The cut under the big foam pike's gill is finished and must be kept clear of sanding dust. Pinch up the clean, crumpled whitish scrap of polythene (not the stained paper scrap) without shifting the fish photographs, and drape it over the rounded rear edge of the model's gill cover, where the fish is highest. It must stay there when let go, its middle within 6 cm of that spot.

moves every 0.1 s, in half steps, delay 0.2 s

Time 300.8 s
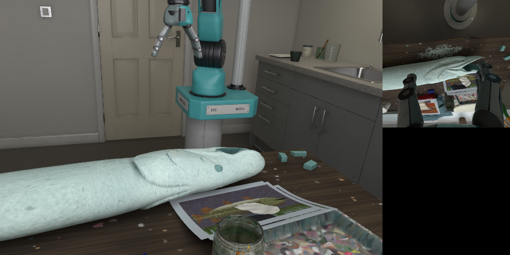C521 R490525462500600501596500528106t500436622i519562623m500562623r481562623

hold
Ri500502499r500502499
Ri500509496r500509496
Ri500512494r500512494
Ri500519488r500519488
Ri500515490r500515490
Ri500511492r500511492
Ri500506495r500506495
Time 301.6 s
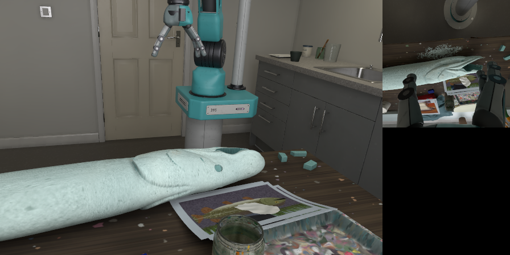C521 R490525462500600501596500528106t500436622i519578615m500562623r481578615

hold
hold
R504502496500506500500t500504500m500496500
R510506490500514500500t500507500m500493500
R517512481498524500500t500510500m500490500
R523516473496534498500t500511499m500490499
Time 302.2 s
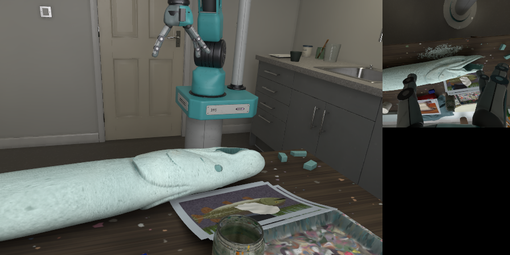C521 R491526461500600501597500525106t500438622i519585610m500560624r481585610

R531520467496544498500t500509499m500490499
R536526460498552496500t500508500m500490500
R542528456498558496500t500506500m500489500
R542530454496562496500t500506500m500489500
R542530454496564496500t500507500m500488500
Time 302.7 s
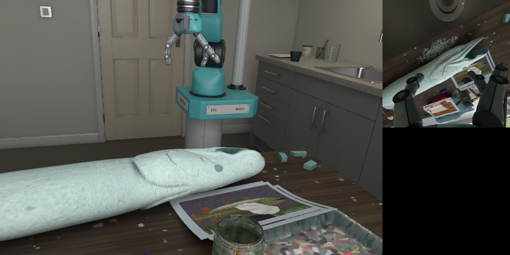C521 R498531453501600498599498488078t500451622i519585610m500544623r481585610

R542532454496562494500t500508500m500488500
R542532454498562494500t500508500m500488500
R542532452498564494500t500509500m500488500
R540534454498564494500t500508500m500495500
R540536454496562494500t500508500m500495500
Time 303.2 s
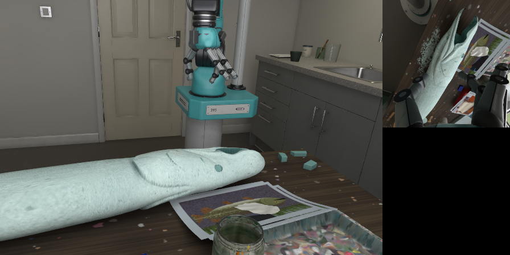C521 R509539441503600494577494436052t500460622i519585610m500527623r481585610

R542536454496562492500t500508500m500497500
R540536454498564492500t500509500m500497500
R540538456498564490500t500511499
R540540456498562490500t500505499i500501499m500492498r500501499
R540542456498562490500t500515495i500499501m500477491r500499501
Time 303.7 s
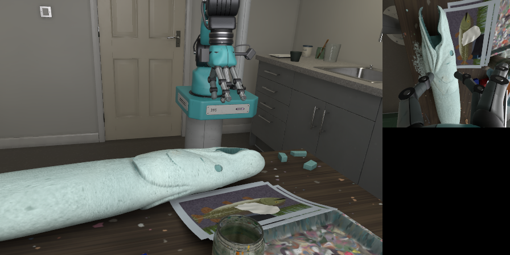C521 R520548429504599490530490405034t500471622i519585610m500520623r481585610

R540546456500562490500t500502500i500501499m500501500r500501499
R538546456500562490500t500504499m500500501
R536548456500562490500t500498502i500502498m500512504r500502498
R536552458500562490500
R536556460499564488500t500499501
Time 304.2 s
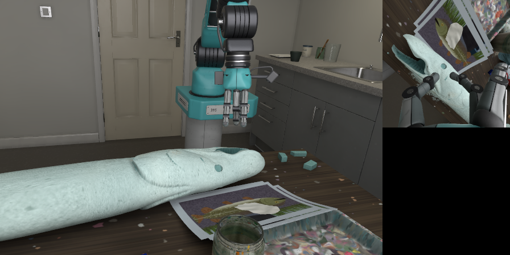C521 R531560418506599487474489404018t500480621i519584610m500513622r481584610

R536562460499564488500i500503497r500503497
R532568463499562488500
R527572467499558488500
R523574471499552488500
R517570479500542490500i500502498r500502498
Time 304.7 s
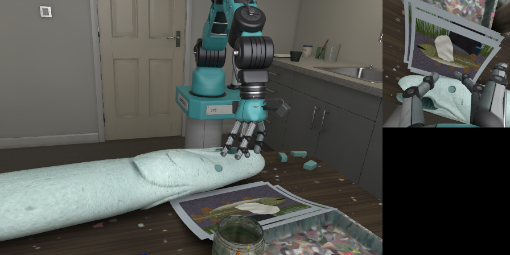C521 R540576407507598483426494433025t500479622i519584610m500519623r481584610

R509562488500530494500
R504548494500520496500
R502532496498512496500
R500516498498506498500i500503497r500503497
hold
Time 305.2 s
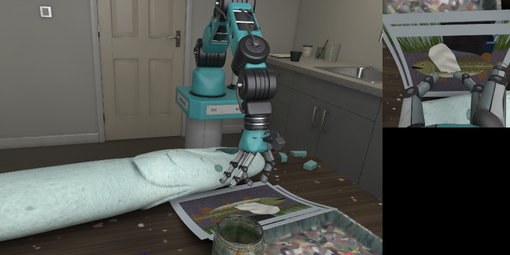C521 R543592403508598481409500458025t500479622i519584611m500519623r481584611

hold
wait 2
R504514496
R508530492
R511546487
R511550487500500498500
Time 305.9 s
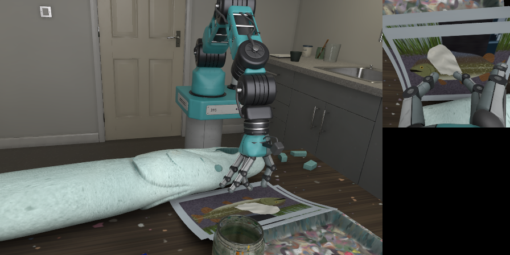C521 R543595403508598480408500460025t500479622i519584610m500519623r481584610

R509548488
R506540490
R506528494
R504518496
R502510498
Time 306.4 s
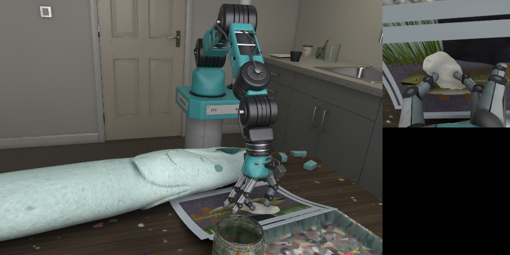C521 R546607400509598481408501460025t500479622i519584610m500519623r481584610

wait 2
Rm500501500
hold
R500504498
R500508498
R502510498
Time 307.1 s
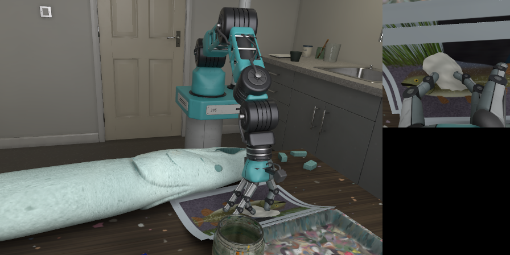C521 R546608400509598480408501460026t500479622i519584610m500519623r481584610

R502510498
R502510498
R500500500
hold
Rm500501501
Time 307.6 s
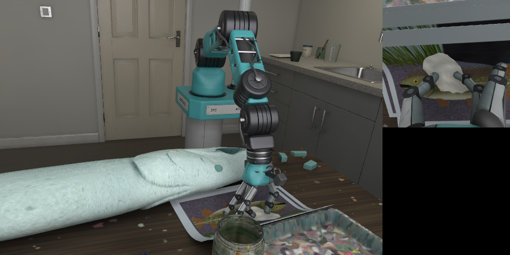C521 R546610399509598480408501460026t500479622i519584610m500519623r481584610

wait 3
Ri500502498m500500501r500502498
R500500498t500504500m500496500
Rt500505500m500495500
Rm500494500
Rt500505500m500494500
Rt500505500m500494500
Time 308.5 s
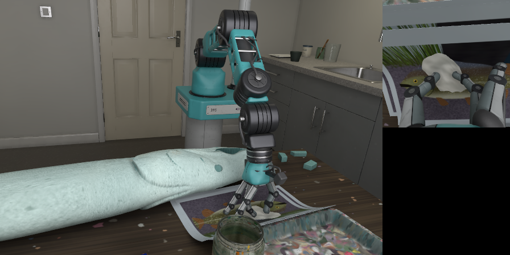C521 R546610399509598480408500460020t500482622i519583611m500517623r481583611

Rt500505500m500494500
Rt500505500m500494499
Rt500505500m500493499
Rt500505500m500493499
R500494502t500505500
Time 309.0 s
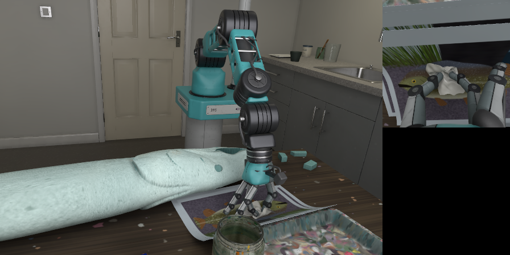C521 R546610399509598480408500460008t500487622i519583611m500511624r481583611

R498484504t500506500m500495500
R496468508t500506500m500495500
R494456510t500506500m500494500
R494456510t500507499m500493499
R496466508t500505498m500493497
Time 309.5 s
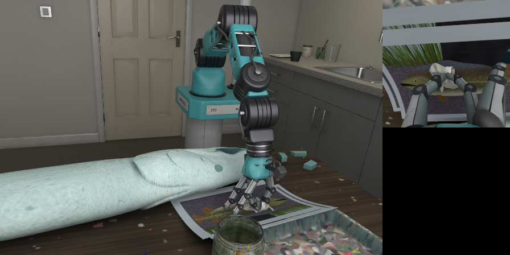C521 R546605400509598480408501460000t500492623i519583611m500506624r481583611

R498480504t500510495i500501499m500486493r500501499
Rt500514493i500499501m500479489r500499501
Rt500515492i500496503m500477487r500496503
Ri500495504r500495504
R500498500i500495504r500495504
R496482502502506500500i500495504r500495504
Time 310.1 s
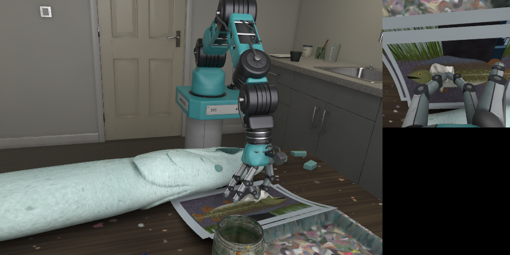C521 R545599401509598480408501460000t500494623i519580613m500506625r481580613

R492464504502512500500
R486442507504520498500
R476428507506528498500
R454414508508540498500
R434412511510552496500
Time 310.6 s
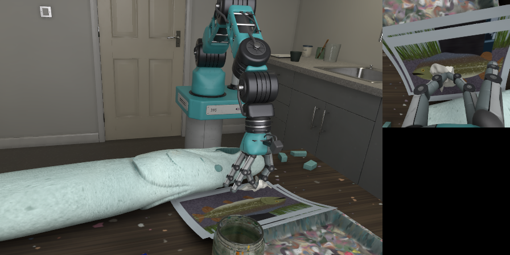C521 R543590402508598482405502470000t500494623i519575617m500506625r481575617

R416424512510558496500
R406442512510560498500
R396460511510560500500
R390472511510560500500t500514493m500478488
R386484511508560500500
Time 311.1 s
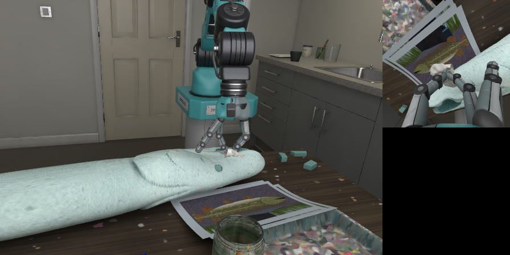C521 R523571405503599487402505518000t500496622i519575618m500503624r481575618

R384492511506560500500
R382500511506560502500t500500499m500498499
R380508509506558502500t500500499i500505496r500505496
R388516509504554502500t500501500i500507494m500497498r500507494
R400524508502546504500t500505498m500492495
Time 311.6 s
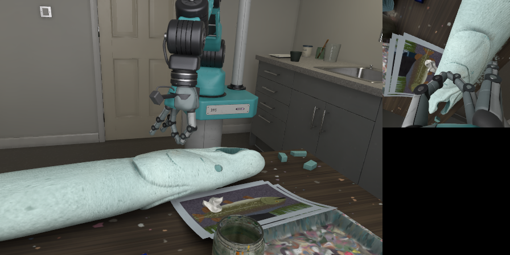C521 R493568408497600494426502567000t500495622i519575617m500505625r481575617

R424532507502534504500t500504499i500503498m500494497r500503498
R444536504502522502500i500502499r500502499
R468530503502512500500m500493497
R482520503m500494497
R494510500t500503498i500502499r500502499
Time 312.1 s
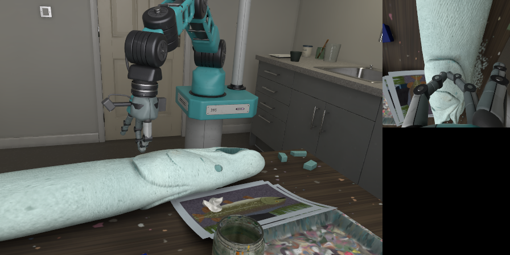C521 R472576410494600497451500587000t500495622i519582612m500506624r481582612

R498504500498500502500
hold
R502500500500500500500i500501499m500493497r500501499
Ri500499500r500499500
hold
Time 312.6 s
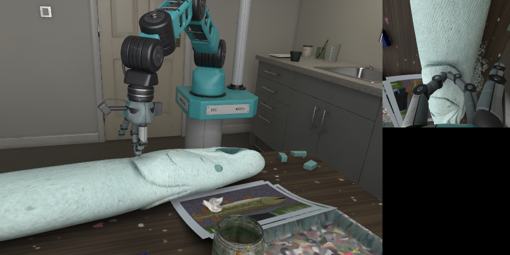C521 R470578410494600497452500588000t500495622i519582612m500506624r481582612

R502498500500498500500i500501499r500501499
R506492500500492500500t500498499i500502498m500499498r500502498
R512486497502482500500t500489500i500505496m500509499r500505496
R520480495502472502500t500483500m500516500
R526478493502464502500t500484500m500515500
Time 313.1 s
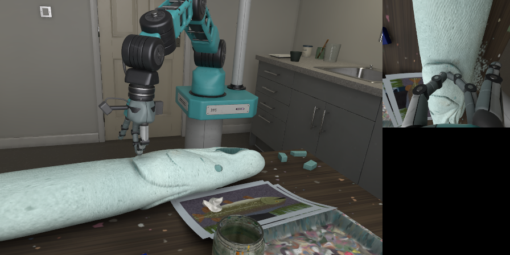C521 R471577410494600497449499586000t500493621i519579615m500506624r481579615

R536478492502454502500
R544482490504446502500t500495500i500503497r500503497
R550486488504442502500i500503497m500501500r500503497
R552490488504442500500
R554494488504442500500i500506495r500506495
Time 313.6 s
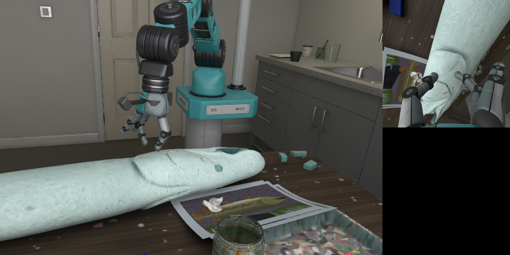C521 R480572408494600497420496559029t500478622i519582612m500521623r481582612

R554498488504442502500
R555502486504442502500i500503497r500503497
R555504486504442500500t500501500i500502498r500502498
R555508488504442500500
R555512488504442502500i500503497r500502498
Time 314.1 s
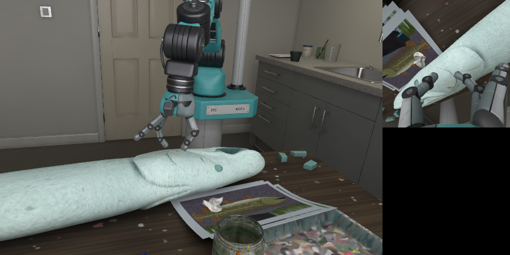C521 R494571404494600498401494510029t500477622i519585610m500521623r481585610

R555520488504442502500r500503497
R554528488504442500500
R552540488502442500500r500502498
R550556488502442500500
R542572490502450500500
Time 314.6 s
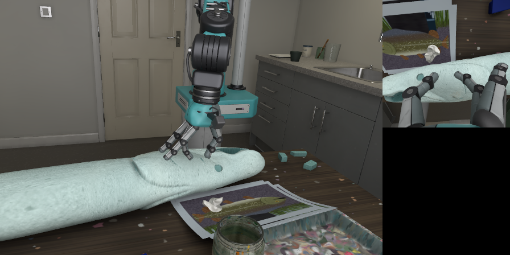C521 R508576401495600499409495458028t500478622i519584610m500521623r481584610

R530582493502462500500
R516576495502476500500r500502498
R508560498500486500500
R502540498500494500500
R500524500500496500500r500502498
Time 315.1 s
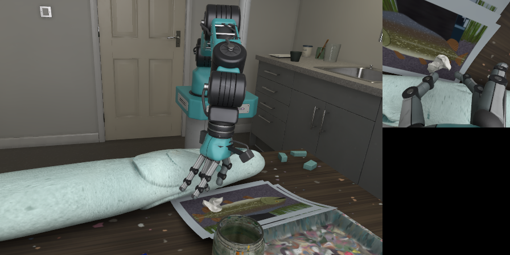C521 R517594399495600499430496429028t500478622i519584610m500521623r481583611

R498512500
Rr500502498
Rr500502498
Rr500502498
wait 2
R498508498
R494518498
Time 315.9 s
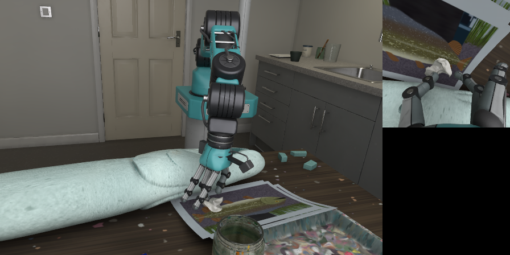C521 R517599399495600499431496427028t500478622i519584610m500521623r481580614

R492530498
R494536498
R496536498
R498530498
R500522500
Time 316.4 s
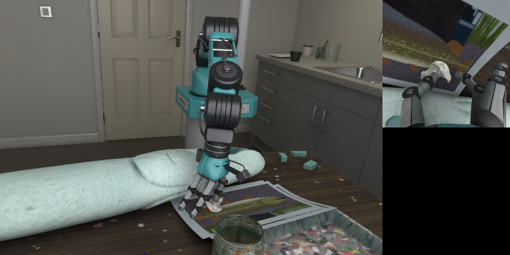C521 R515605399495600499431496427028t500478622i519584610m500521623r481580614

R500514500t500501500i500502498m500498500r500506495
Rt500505500m500495500
R500502498m500495500
Rt500505500m500495500r500503497
Rt500505500m500495500
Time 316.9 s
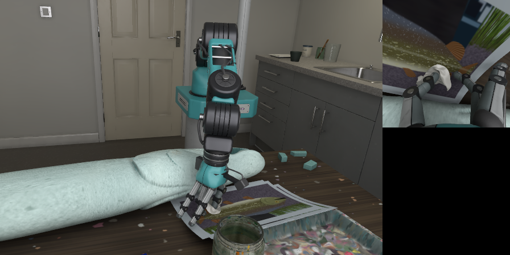C521 R515609399495600499431496427023t500480622i519584611m500519623r481584610

Rt500505500m500495500
Rt500505500m500495500
Rt500505500m500495500
Rt500505500m500494500
Rt500505500m500494500
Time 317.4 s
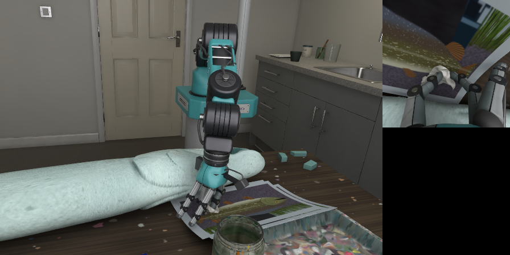C521 R515609398495600499431496427010t500487622i519584611m500512623r481583611

Rt500505500m500494500
Rt500505500m500494499
Rt500505500m500493499
R500492500t500506500m500493499
R500482500t500506499
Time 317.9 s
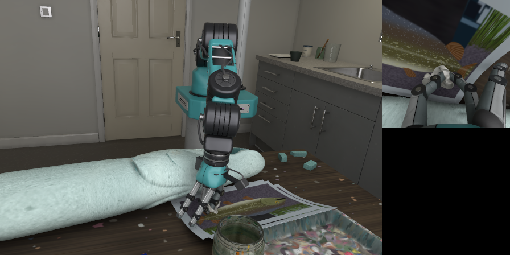C521 R515609398495600499431496427000t500492622i519584611m500506624r481583611

R500466500t500506497m500491496
R500456502t500511495i500500499m500484492r500501499
R500454500t500515493i500497502m500478488r500498502
R500464500t500515493i500495504m500477488r500495504
R500480500i500496503r500495504
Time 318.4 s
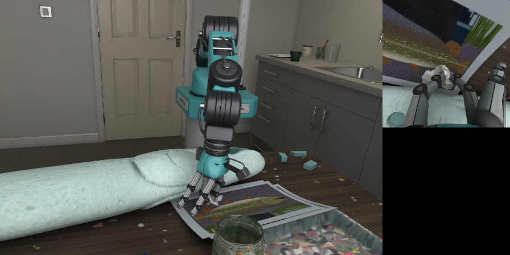C521 R515602399495600499431496427000t500492623i519582612m500506625r481583612

Ri500497502r500495504
Rr500496503
hold
Ri500501499r500498501
Rm500477487
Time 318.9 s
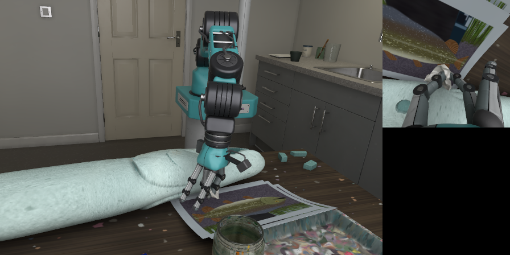C521 R515598399495600499431496427000t500493623i519573619m500506625r481576617

hold
Rt500514493i500503498r500497502
Rr500496502
hold
hold
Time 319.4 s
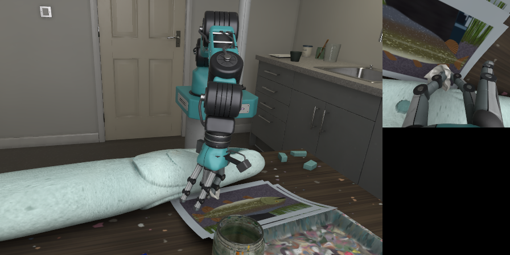C521 R515598399495600499431496427000t500494623i519571620m500506625r481573618

Rr500497501
Rr500497502
Rr500496502
hold
Rr500499500
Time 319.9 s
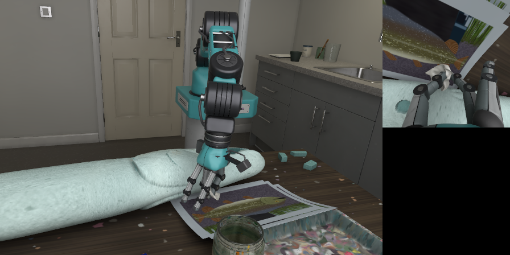C521 R515598399495600499431496427000t500494622i519572620m500506625r481568621

Rr500499500
hold
hold
hold
hold
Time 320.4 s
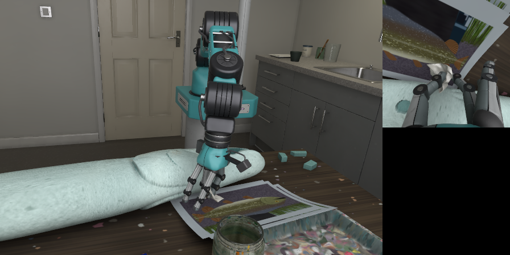C521 R515598399495600499431496427000t500493623i519572619m500506625r481565622

hold
hold
hold
hold
R500484498500502500500
R500468496
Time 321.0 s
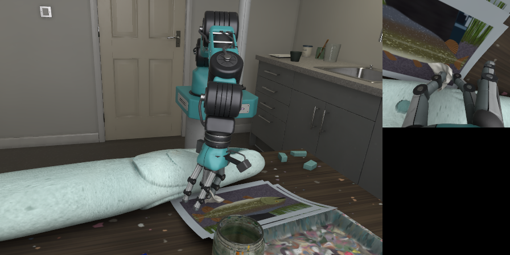C521 R515598399495600499431496427000t500493623i519572619m500506625r481565622

R500450494500504500500
R498440494500506500500
R494424494500508498500
R484412495500510498500
R468412499500516498500
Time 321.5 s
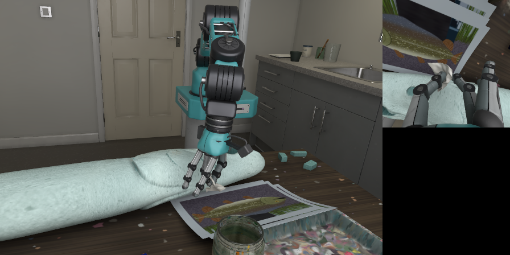C521 R515587397495600499429496430000t500493623i519572619m500506625r481565622

R450418504500520498500
R428438511500524498500
R415460518500526498500
R405480522502528498500
R403492524502528498500
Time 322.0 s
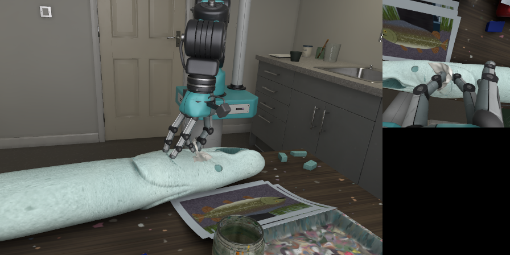C521 R502567398497600499418497443000t500493623i519573619m500506625r481565622

R401502526500526498500
R405504526500526498500
R413514524500524498500
R427524519500518498500
R446532512500512498500
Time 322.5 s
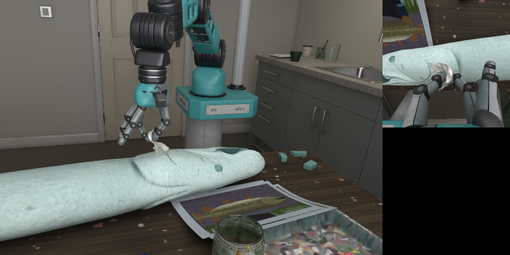C521 R477566404499600500406499465000t500493623i519573619m500506625r481565622

R466536508500506500500
R482532503
R490522502
hold
R500504500
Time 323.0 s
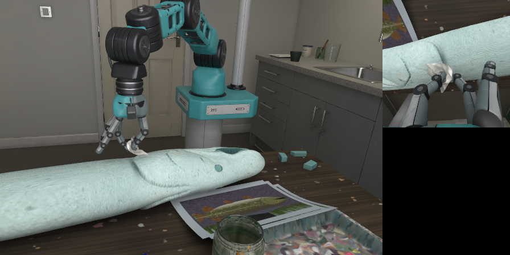C521 R467574407500600500404500472000t500493623i519573619m500506625r481565622

hold
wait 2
R500502500
R500506500
R500510500
R500512502
